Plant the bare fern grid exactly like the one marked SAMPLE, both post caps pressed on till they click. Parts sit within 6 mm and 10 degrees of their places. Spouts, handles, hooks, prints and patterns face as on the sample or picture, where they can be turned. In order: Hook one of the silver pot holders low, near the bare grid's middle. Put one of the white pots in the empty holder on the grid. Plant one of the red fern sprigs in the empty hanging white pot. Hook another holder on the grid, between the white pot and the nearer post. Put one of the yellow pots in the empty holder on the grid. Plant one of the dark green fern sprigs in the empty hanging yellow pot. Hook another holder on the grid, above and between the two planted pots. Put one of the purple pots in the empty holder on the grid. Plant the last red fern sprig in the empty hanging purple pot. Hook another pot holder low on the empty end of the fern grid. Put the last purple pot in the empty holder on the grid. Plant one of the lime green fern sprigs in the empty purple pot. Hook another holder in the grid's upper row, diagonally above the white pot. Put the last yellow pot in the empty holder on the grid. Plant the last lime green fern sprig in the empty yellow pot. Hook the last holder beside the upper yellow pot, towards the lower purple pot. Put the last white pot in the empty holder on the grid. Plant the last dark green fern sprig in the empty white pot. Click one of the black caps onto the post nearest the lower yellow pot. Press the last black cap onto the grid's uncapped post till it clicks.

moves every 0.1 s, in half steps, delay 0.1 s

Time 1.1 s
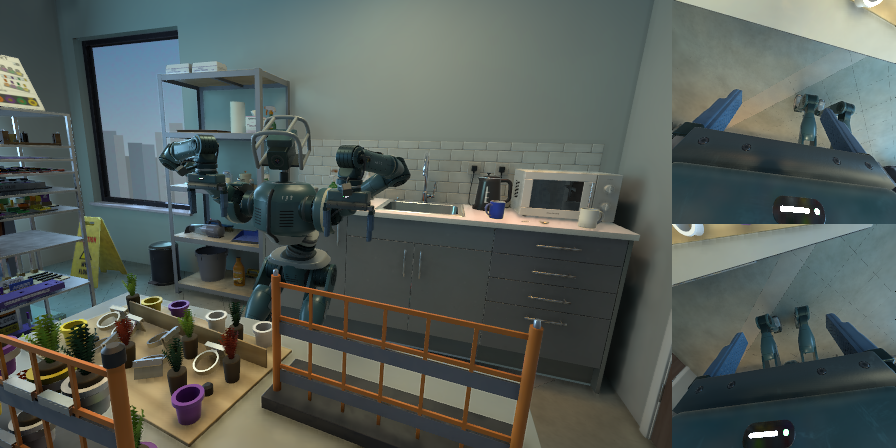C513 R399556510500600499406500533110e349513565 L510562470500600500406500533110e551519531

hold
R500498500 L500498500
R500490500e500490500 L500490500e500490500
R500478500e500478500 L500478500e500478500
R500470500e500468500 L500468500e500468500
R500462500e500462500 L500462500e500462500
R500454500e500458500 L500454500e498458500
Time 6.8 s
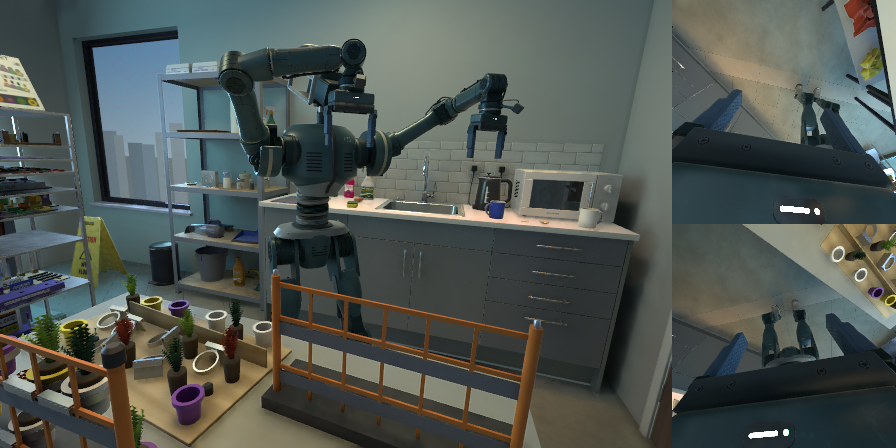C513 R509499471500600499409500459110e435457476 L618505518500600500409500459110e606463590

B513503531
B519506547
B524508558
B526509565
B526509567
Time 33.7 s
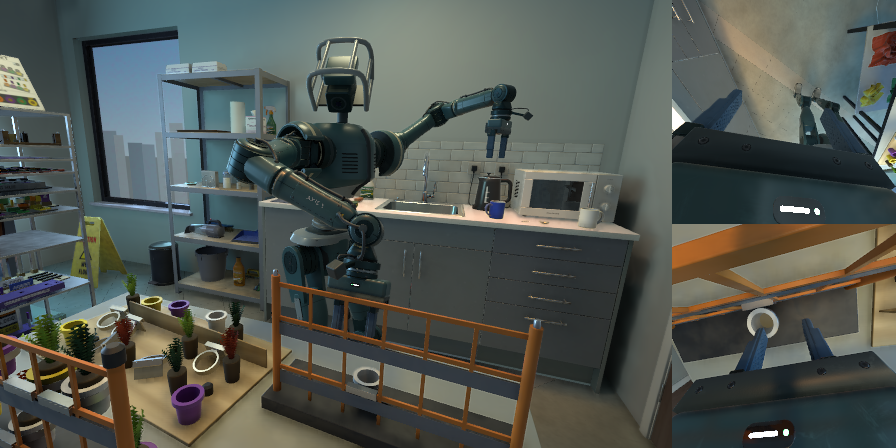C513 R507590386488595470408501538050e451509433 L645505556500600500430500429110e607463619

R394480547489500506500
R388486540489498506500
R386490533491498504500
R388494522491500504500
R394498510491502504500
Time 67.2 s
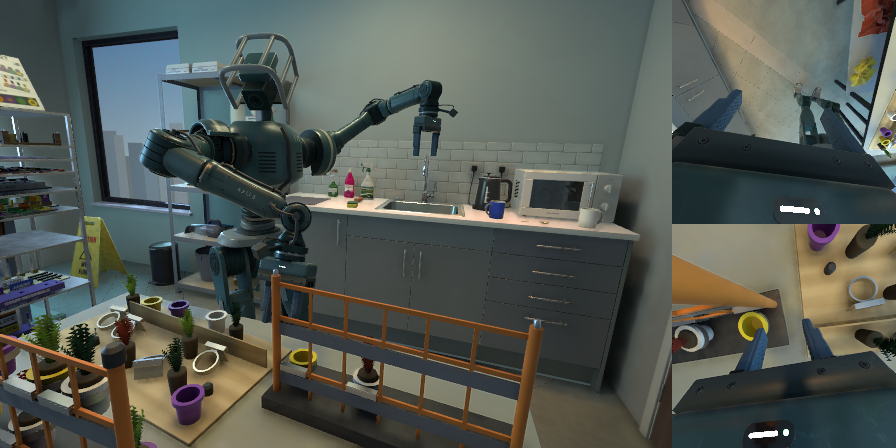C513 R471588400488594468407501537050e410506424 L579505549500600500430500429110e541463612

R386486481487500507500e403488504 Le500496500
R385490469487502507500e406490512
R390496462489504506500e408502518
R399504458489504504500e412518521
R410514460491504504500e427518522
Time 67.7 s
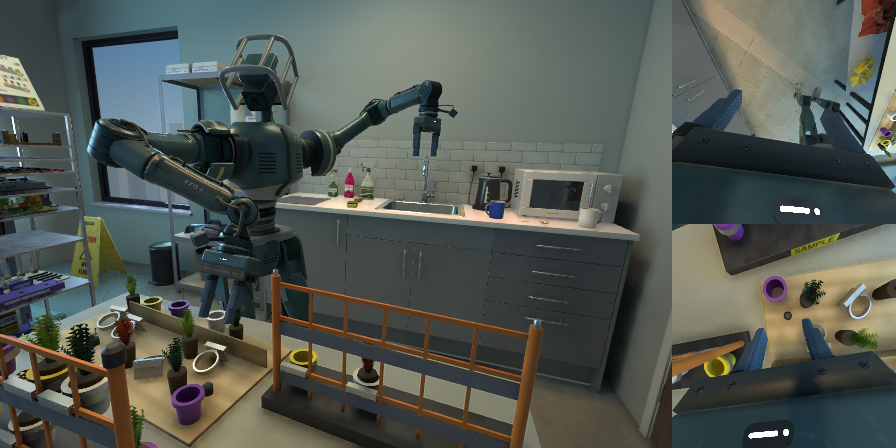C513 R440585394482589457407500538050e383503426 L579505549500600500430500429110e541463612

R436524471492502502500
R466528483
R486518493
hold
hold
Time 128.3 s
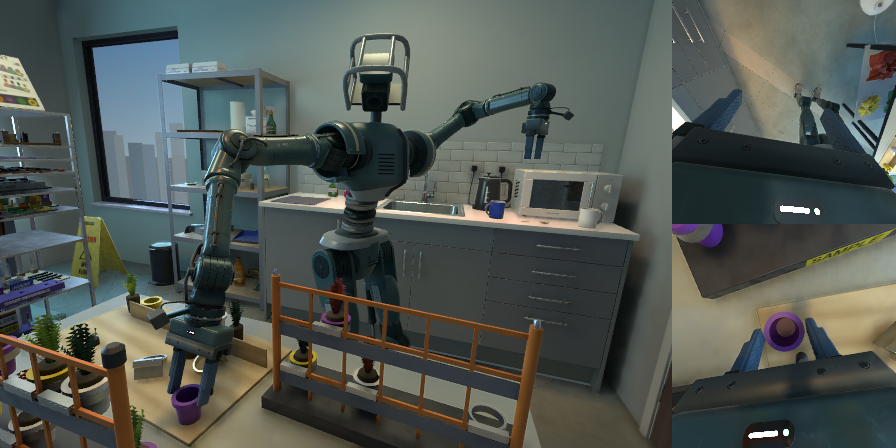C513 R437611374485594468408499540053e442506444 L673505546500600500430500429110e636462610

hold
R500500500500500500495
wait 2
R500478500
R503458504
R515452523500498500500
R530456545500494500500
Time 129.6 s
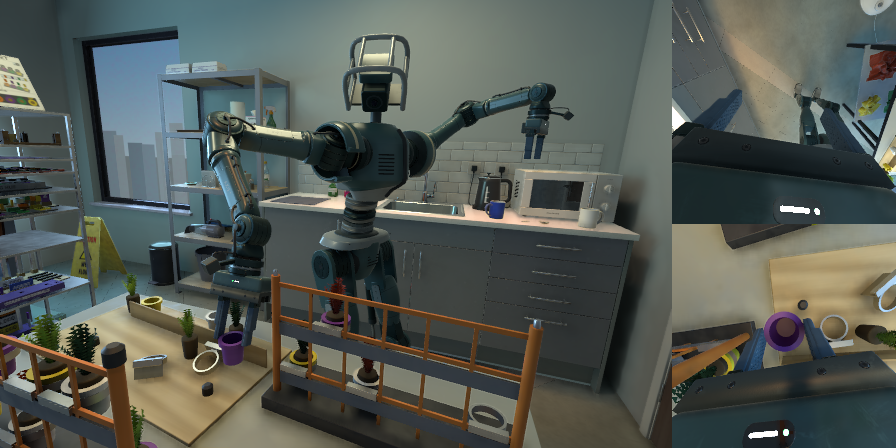C513 R456593397488594467405499531052e429493462 L673505546500600500430500429110e636462610

R600478569502492500500
R609482553502492500500
R616484537502492500500
R620488518502494500500
R620490499502494500500
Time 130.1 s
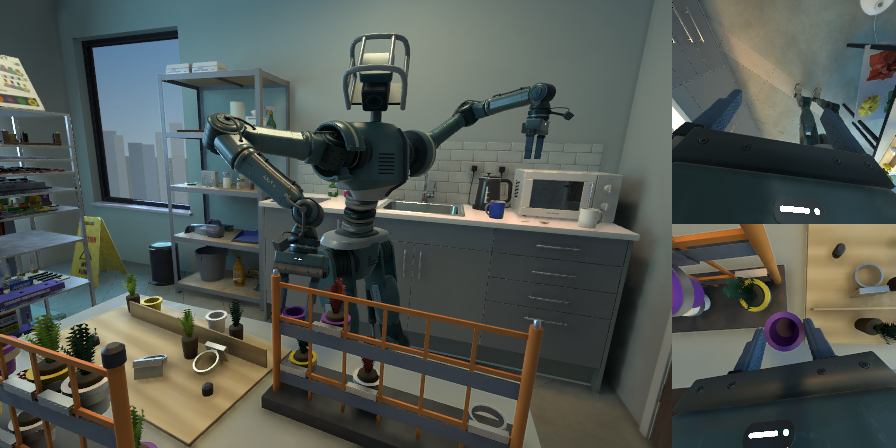C513 R483588410490594467403499525052e431495458 L673505546500600500430500429110e636462610

R620490479500494500500
R617492465500496500500
R615494453500496500500
R611496446498496498500
R608496438496496499500e590530444
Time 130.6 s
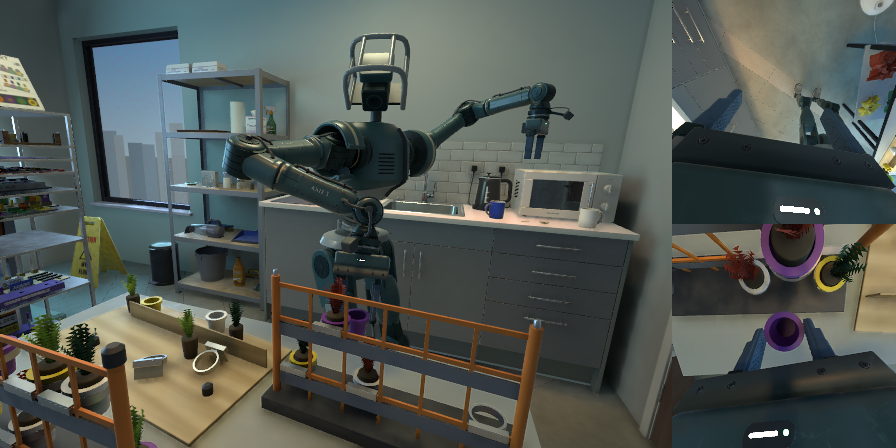C513 R519586400492594467402499521052e454510434 L673505546500600500430500429110e636462610

R604496433496496499500e596524451
R601498428498494500500e598522459
R596502422498494500500e601518466
R591504417496496499500
R588506414496496499500
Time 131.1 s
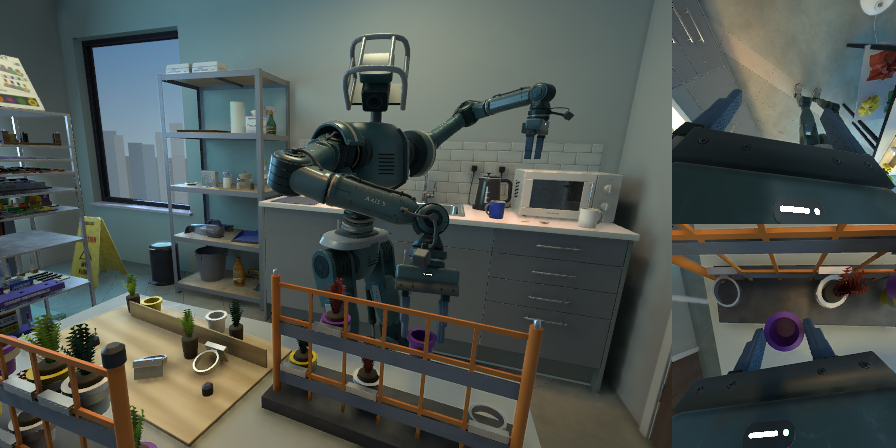C513 R544585382493593465401499517052e476515424 L673505546500600500430500429110e636462610

R580510416
R569512420496496499500
R546514435
R523514454
R507510474
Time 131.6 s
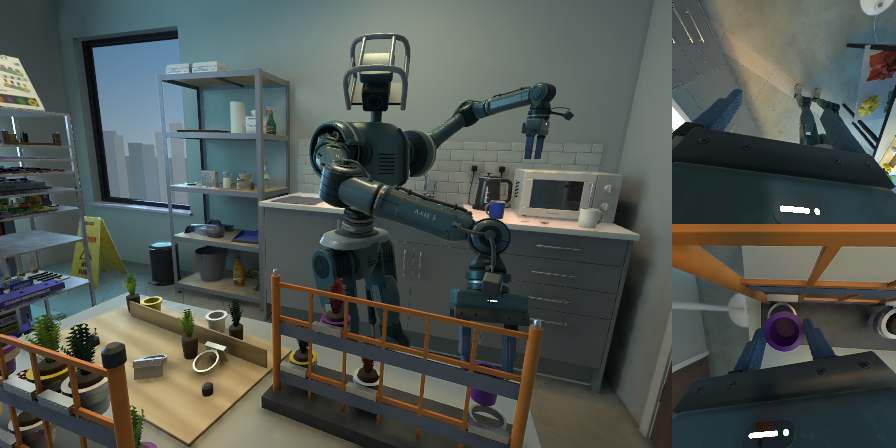C513 R563588361494593463401499515052e506521423 L673505546500600500430500429110e636462610

hold
R498502498
hold
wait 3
R497514496500498502500
R496528493
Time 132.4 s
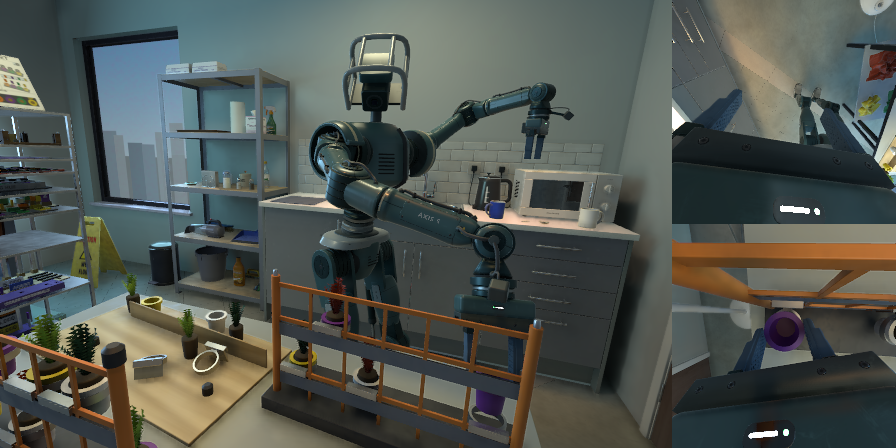C513 R563589359494592462401499514052e507522423 L673505546500600500430500429110e636462610

R499534496
R502534498498500500500
R500534498
R500532500
R500526500
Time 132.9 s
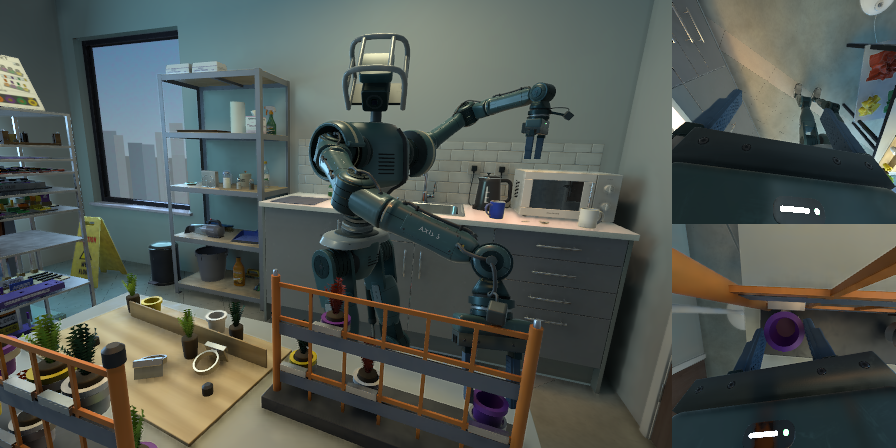C513 R562599359493592462401498514052e511526425 L673505546500600500430500429110e636462610

R500516498
R500506500
hold
R500500500
hold
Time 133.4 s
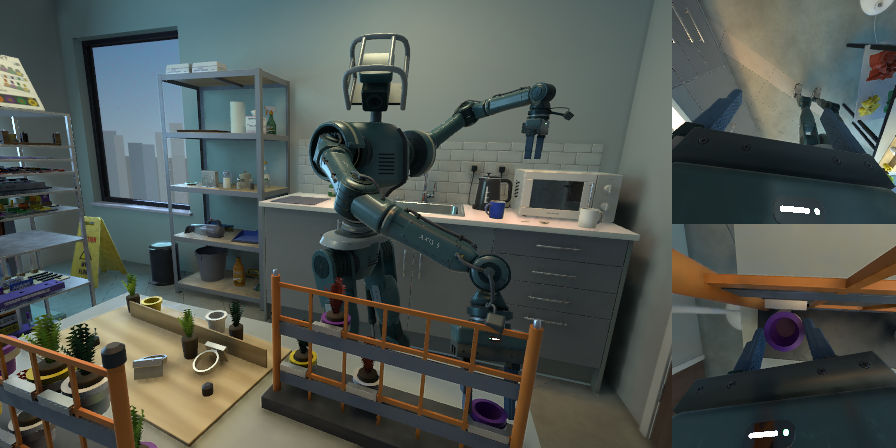C513 R562602358493592462401498514052e512527426 L673505546500600500430500429110e636462610

R500500500500500500512
R500500500
hold
hold
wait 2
R500488500500500500485
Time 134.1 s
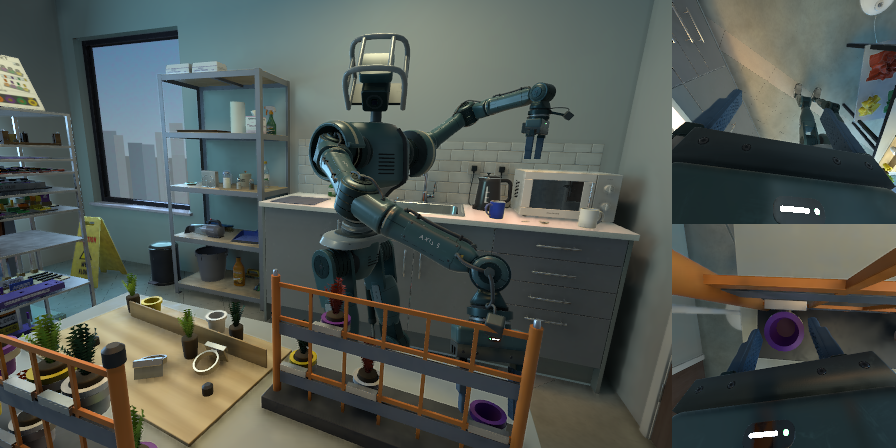C513 R562602358493592462401498514064e512527426 L673505546500600500430500429110e636462610

R498476502e486482493
R487470515502506498500e468476486
R472470532504512497500
R450472555505520495500
R432474574507528492500
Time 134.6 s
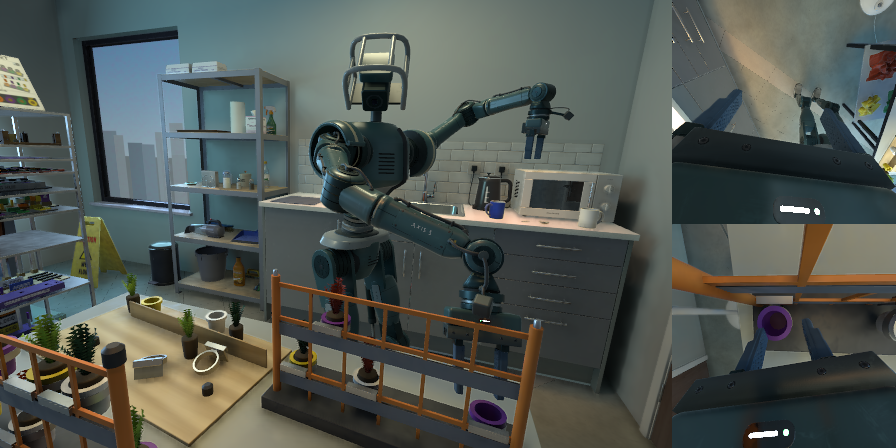C513 R558595364493593463402500520049e504523423 L673505546500600500430500429110e636462610

R418480585509532492500
R410484588511534492500e390476511
R406486587511534494500e395472518
R402488586509534494500e401472525
R399490583509534496500
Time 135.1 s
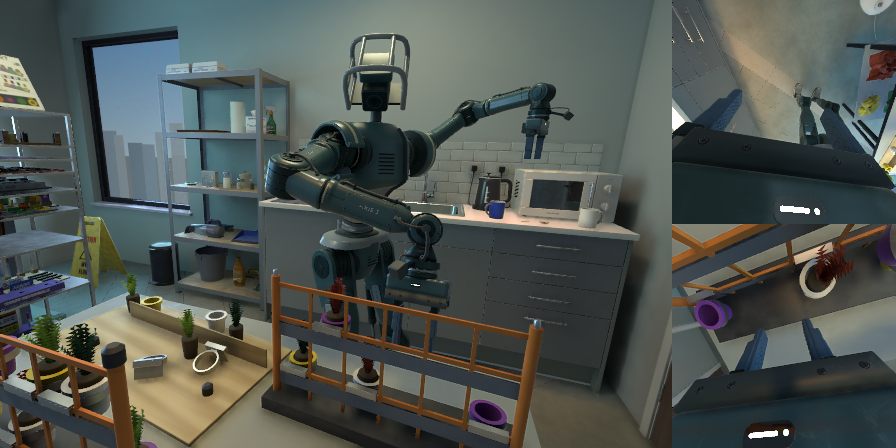C513 R532590389490596474414505551049e469515426 L673505546500600500430500429110e636462610

R396488577509534496500
R392488572509534496500
R389490566510534498500
R386490559510534498500
R382490551510536498500
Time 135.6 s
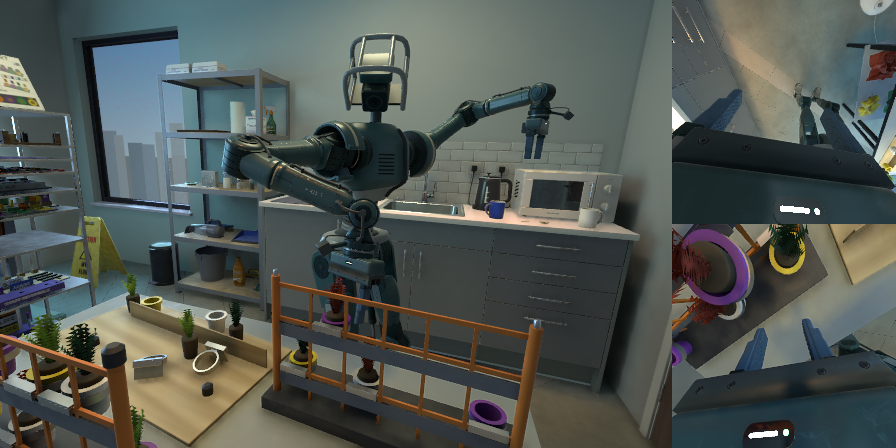C513 R506587407487598484432503573049e449508437 L673505546500600500430500429110e636462609

R380490542508536500500
R378492534508536500500
R377492528508538500500e451458578
R376492522509538502500e462466571
R375492518509538502500e471470565
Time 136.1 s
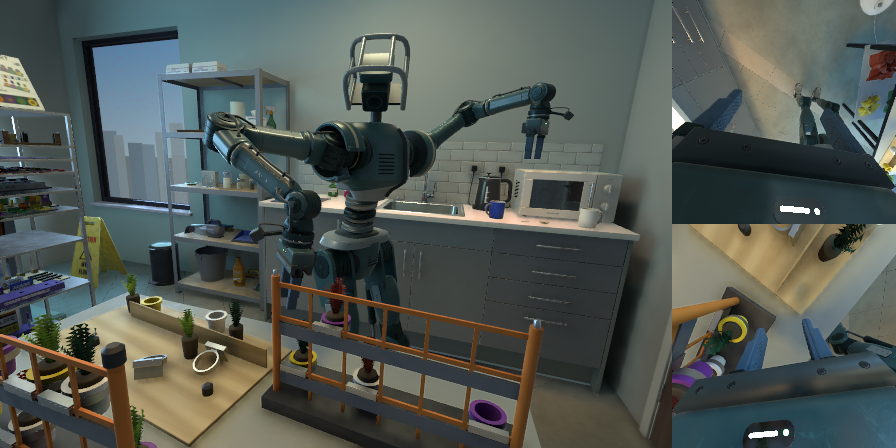C513 R468584417484599498465497594049e429493462 L673505546500600500430500429110e636462610

R374494514507538503500e477476558
R376494514507538505500
R376494514508538507500
R374496514508536507500
R375498516508536507500
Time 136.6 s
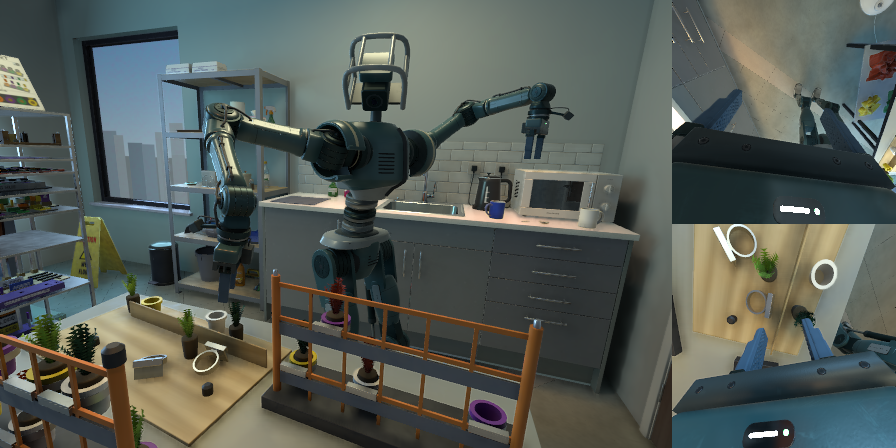C513 R437583421482598510497490599049e425487473 L673505546500600500430500429110e636462610

R376500522508538509500e495502515
R377504528506536511500e496510509
R378508534507536513500e498510500
R380510540509536512500e499514494
R383510547509534512500e498518492
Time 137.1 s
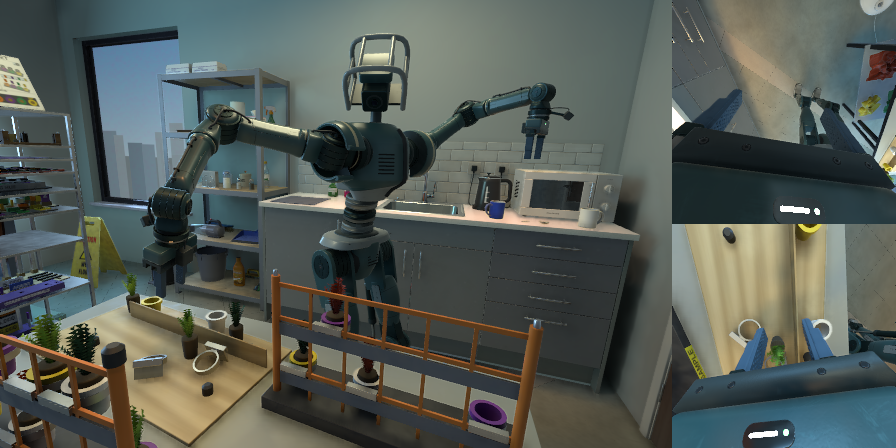C513 R402584429480595524533484593049e424488477 L673505546500600500430500429110e636462610

R387510556507534515500e497522495
R391508566506534517500
R396508571506532519500
R402506580504530520500
R410506586500528520500
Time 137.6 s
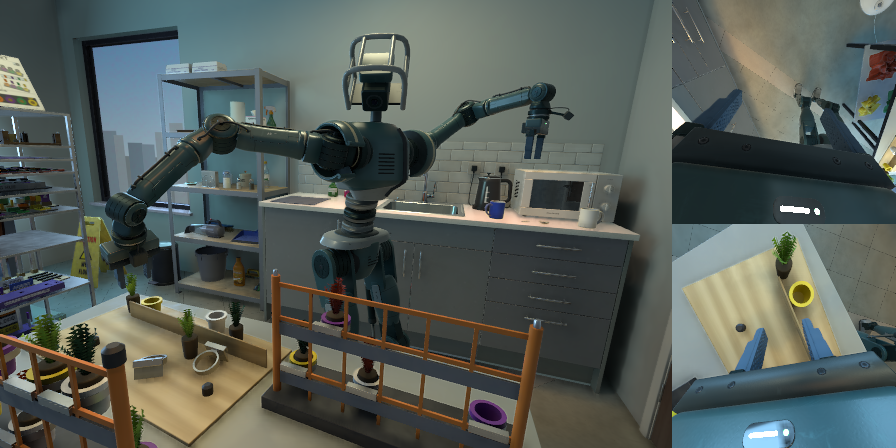C513 R372587447476590537563485576049e423494476 L673505546500600500430500429110e636462610

R421506592499526523500
R437506589496522521500e486518552
R458508570495516515500e487520556
R475512546496510511500e492518540
R488508523499504506500e497512523
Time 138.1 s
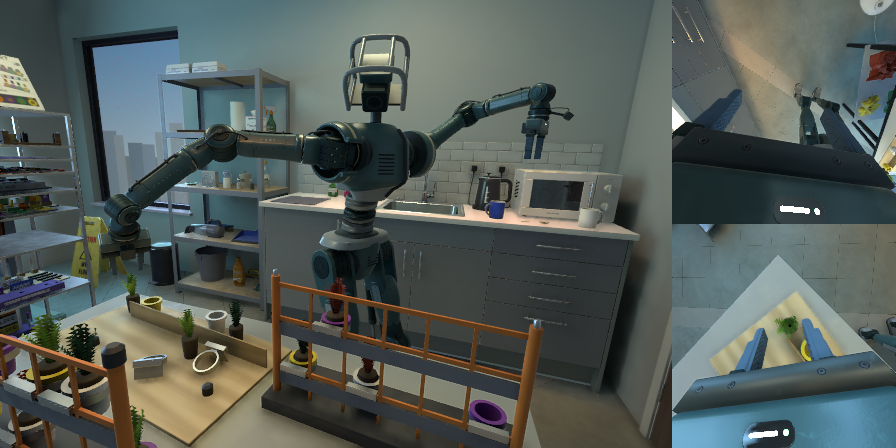C513 R355590470469586540580500561049e420501488 L673505547500600500430500429110e636462610

Re499502504
R500500500500500500500
R500500498
hold
hold
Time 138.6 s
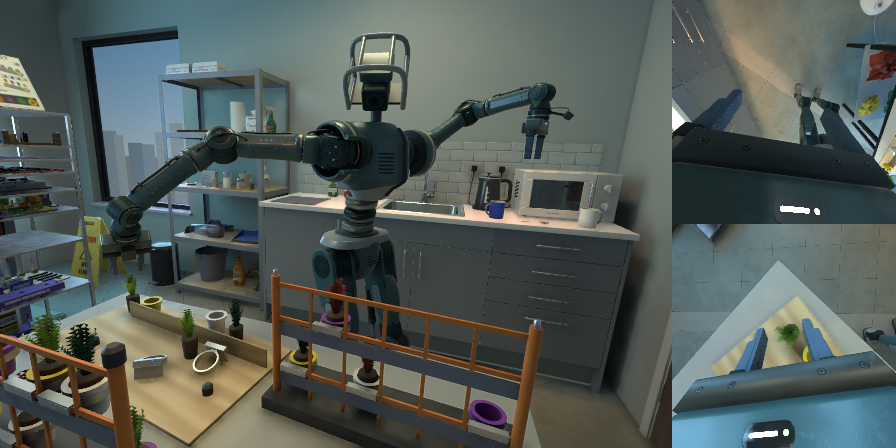C513 R354590471469586541580501560049e420501489 L673505546500600500430500429110e636462610

hold
R500520502e497522505
R500544502e501550512
R503560504500500498500e502564510
R503566504e507570505
R501562504e510570500
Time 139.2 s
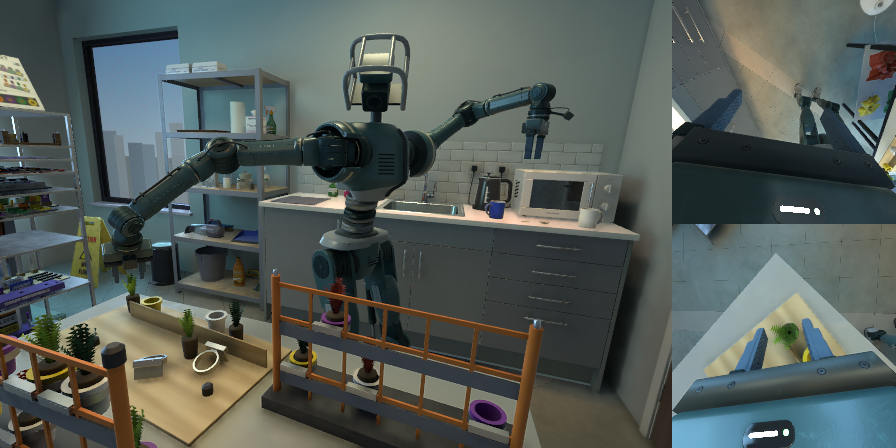C513 R354598471469586540580500560049e420510490 L673505546500600500430500429110e636462610

R500552502e512560498
R500536500e512542498
R500524498
R500512500
hold
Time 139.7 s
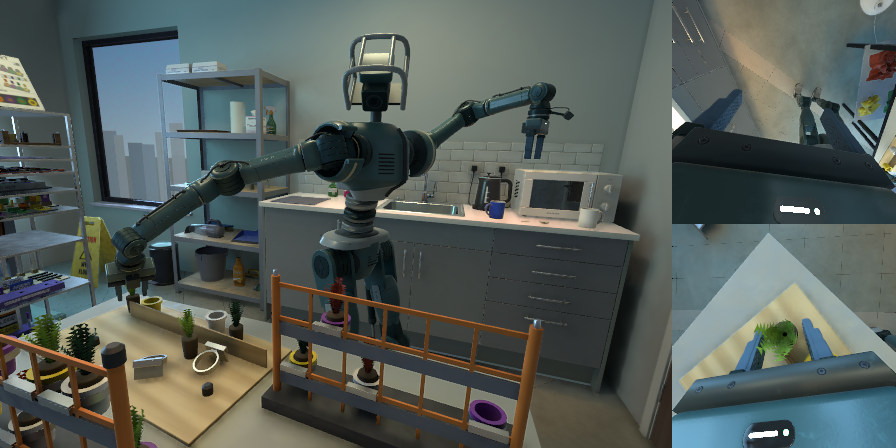C513 R355611472469586541580500560049e423525489 L673505546500600500430500429110e636462610

hold
hold
R500500498498500500482
hold
hold
hold
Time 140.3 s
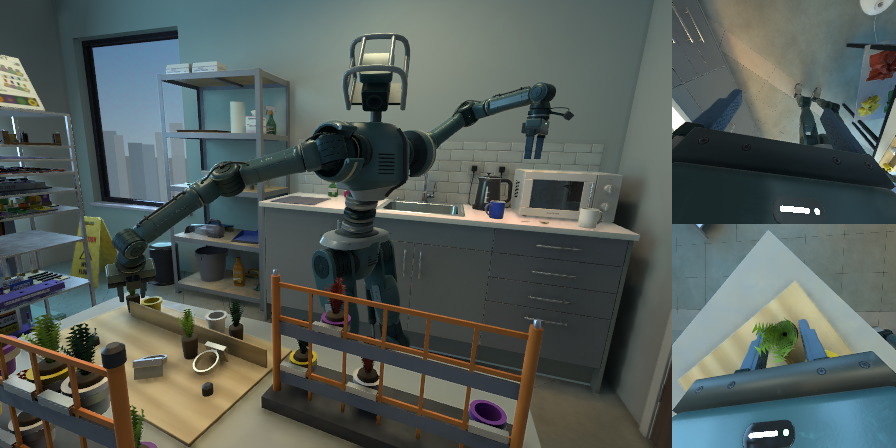C513 R355611472469586540580501560036e423525489 L673505546500600500430500429110e636462610

hold
hold
R499478504500500500497e493488516
R499458504e489474527
R498456502502498498500e492476520
R501466496505496495500
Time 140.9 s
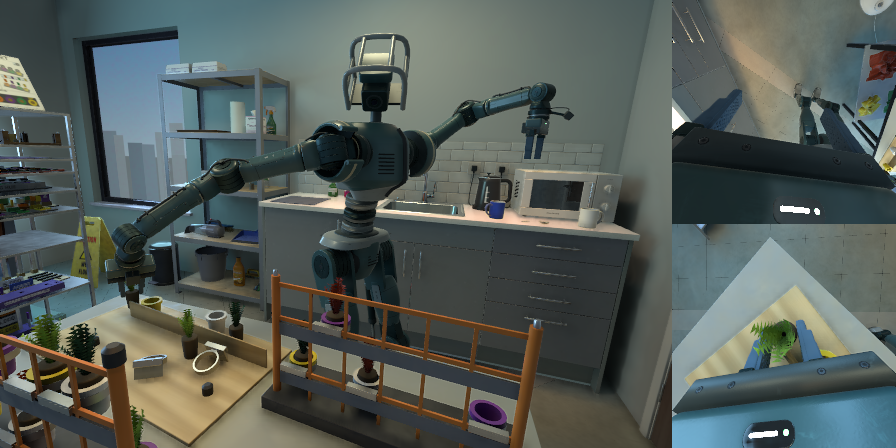C513 R355605472469586540580501560034e421521493 L673505546500600500430500429110e636462610

R504472491505494493500
R507472486505492493500
R509470486504492491500
R514468479506490489500
R522464461505484487500
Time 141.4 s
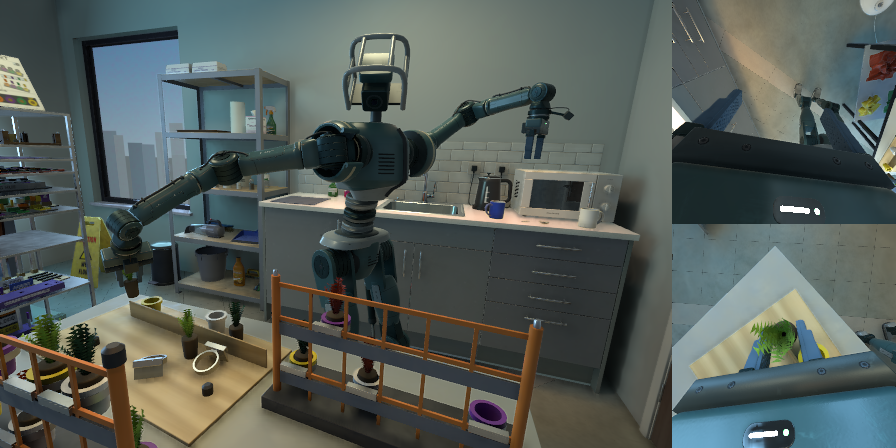C513 R356597469473587542575492565034e420516492 L673505546500600500430500429110e636462610

R536458439505480483500
R553460423502476481500
R569466410496472480500e500466482
R579470408492470481500e499466484
R586474412490470484500e500470492
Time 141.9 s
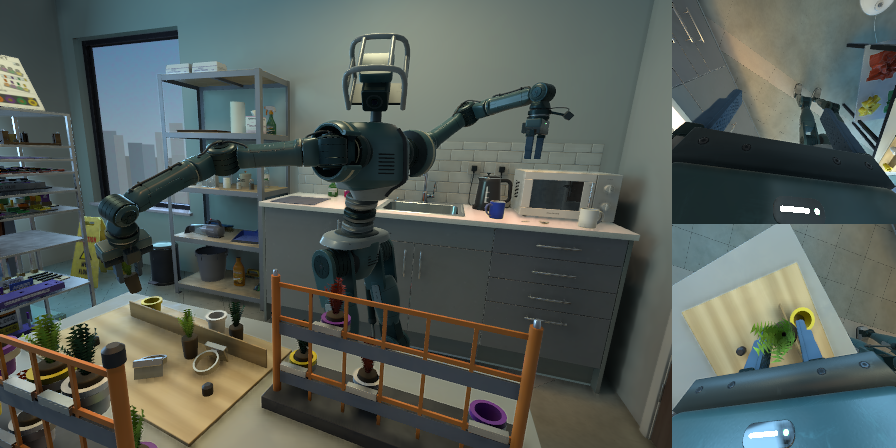C513 R370586449478591536556481581034e420507487 L673505546500600500430500429110e636462610

R592474421491470486500e500478500
R597472428489468486500
R603472435487468488500
R605470445486470491500
R611474452486470493500
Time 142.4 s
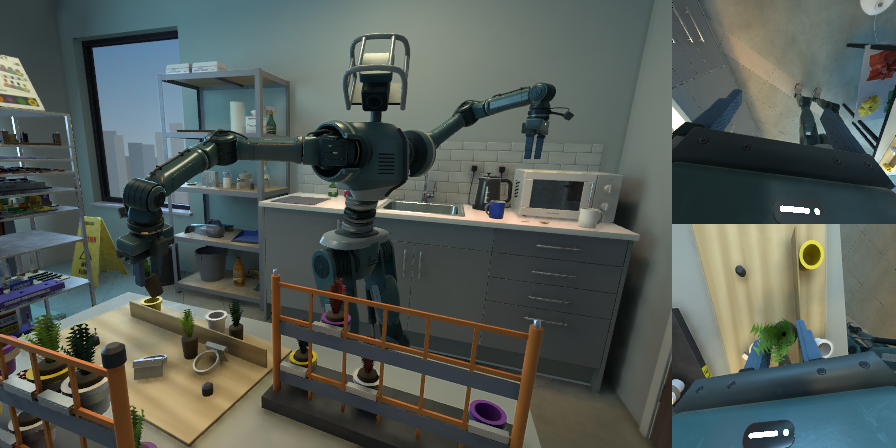C513 R394580430481596522530484594034e420503488 L673505546500600500430500429110e636462610

R614480458489468494500e499500506
R617486465489468494500
R619492471489470496500
R620496477491470498500
R621498481491470498500e506506468
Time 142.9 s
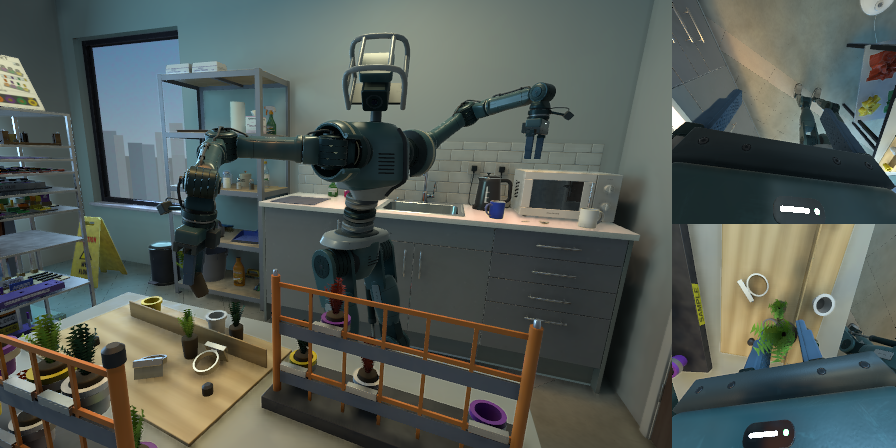C513 R426574419481598505500495600034e420501488 L673505546500600500430500429110e636462610

R621502485492472500500e505510466
R621504485492472500500
R619504485492472502500
R620504487492472502500
R622506487493472504500
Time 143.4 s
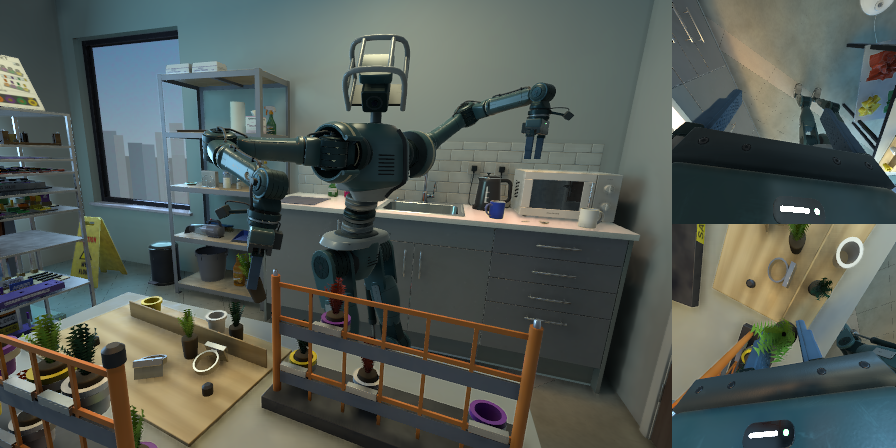C513 R459574414481598491472503596034e423502475 L673505546500600500430500429110e636463609

R621506485493472504500
R621506481493472506500
R617506475491472506500
R616508467491472506500
R615510462493474508500
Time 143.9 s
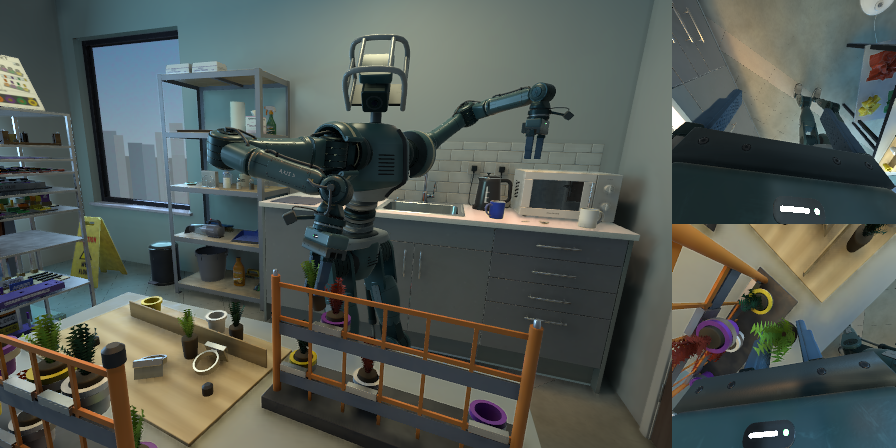C513 R496576408480595478445508583034e442505444 L673505546500600500430500429110e636463609

R612510452491474508500e599508416
R611510444491474508500e604502429
R605510435491474508500
R599514428492474510500
R596516423492476510500
